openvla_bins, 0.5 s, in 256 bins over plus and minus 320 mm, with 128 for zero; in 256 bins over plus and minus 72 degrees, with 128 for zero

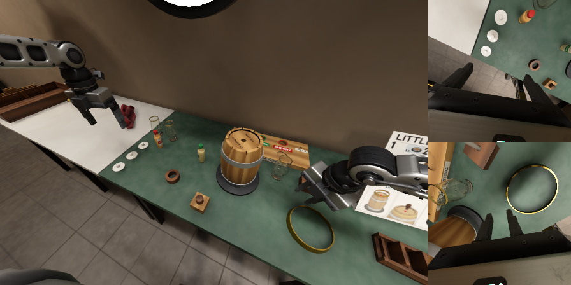R 282 165 448, -10 57 81, 45 76 -48, 30. L -376 -70 504, 0 72 69, 99 11 -12, 110. Base. Camera 549, 0 -73 -69

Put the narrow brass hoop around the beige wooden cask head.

132 137 133 129 129 129 70 128 128 128 128 128 128 255 128 128 128
